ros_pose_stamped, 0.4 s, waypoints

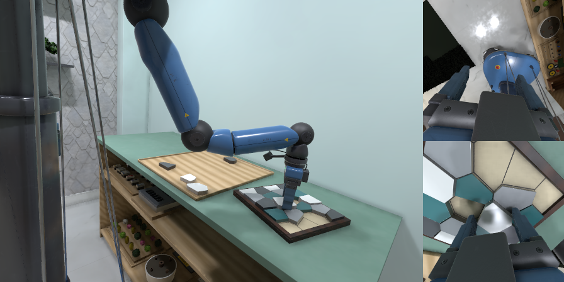R 79 -695 806, 0 0 -100, -93 38 0, 73. L 321 225 817, 0 0 -100, 0 -100 0, 94. Base. Camera -563 -367 1133, 97 -8 -23, -6 -99 11
right_pose: {position: {x: 0.0792, y: -0.6950, z: 0.8058}, orientation: {x: -0.558, y: 0.830, z: 0.002, w: 0.002}}
right_gripper: {position: 0.0732}
left_pose: {position: {x: 0.3212, y: 0.2251, z: 0.8172}, orientation: {x: -1.000, y: 0.000, z: 0.000, w: 0.000}}
left_gripper: {position: 0.0940}
base: {forward: 0.0000, left: 0.0000, turn_left: 0.000}

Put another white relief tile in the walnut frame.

right_pose: {position: {x: 0.0790, y: -0.6939, z: 0.8008}, orientation: {x: -0.562, y: 0.827, z: 0.002, w: 0.002}}
right_gripper: {position: 0.0882}
left_pose: {position: {x: 0.3212, y: 0.2250, z: 0.8172}, orientation: {x: -1.000, y: 0.000, z: 0.000, w: 0.000}}
base: {forward: 0.0002, left: 0.0001, turn_left: 0.000}
